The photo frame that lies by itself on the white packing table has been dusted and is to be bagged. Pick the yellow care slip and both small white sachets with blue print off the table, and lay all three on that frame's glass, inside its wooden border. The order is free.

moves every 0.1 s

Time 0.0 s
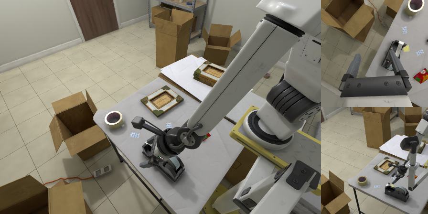C549 R487609300441580510521502598068

R500500500500500500463
R501501501499503500500
R502504504498507499500
R503508508497515498500
R505512513495523498500
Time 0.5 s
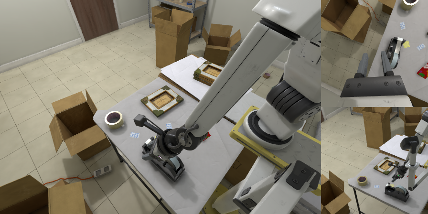C549 R488612303444581517536505593031

R507515517494531498500
R509517520494537498500
R511518521494540497500
R511517521494540497500
R511516520494540498500
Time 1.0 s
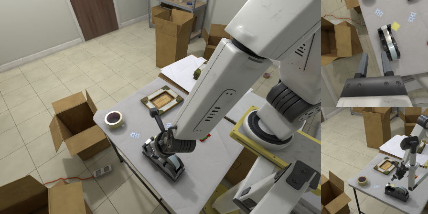C549 R493620313467586538586511550031

R512515519495541498500
R512514518495541497500
R511513517494540497500
R511513516494540497500
R511513514494540497500
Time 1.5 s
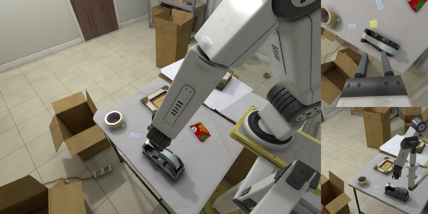C549 R499628322502591541597508478031

R510512513493540497500
R510512512493540497500
R510512511493540497500
R509511510492540496500
R508510510491540496500
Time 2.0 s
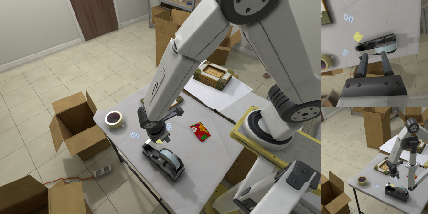C549 R504634328529594515557496418031

R507511509491540496500
R506511509491539496500
R506510508490539495500
R505510508490539495500
R504510508489539495500
